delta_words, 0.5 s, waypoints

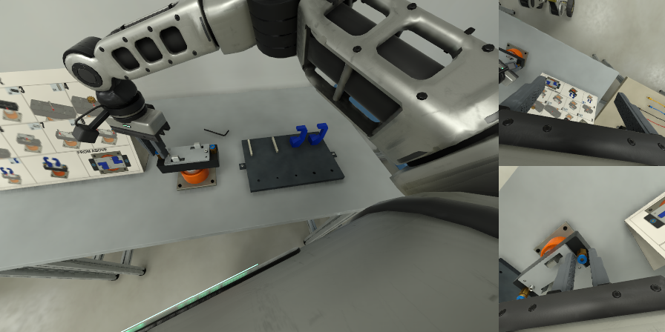R -237 329 281, 0 100 0, -96 0 27, 22. L -473 -37 36, 0 100 0, -92 0 -39, 110. Base. Head -23 54. Camera 457, 0 81 58, 100 0 0

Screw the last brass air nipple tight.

R down 1 ccw 67 L right 0 E501499
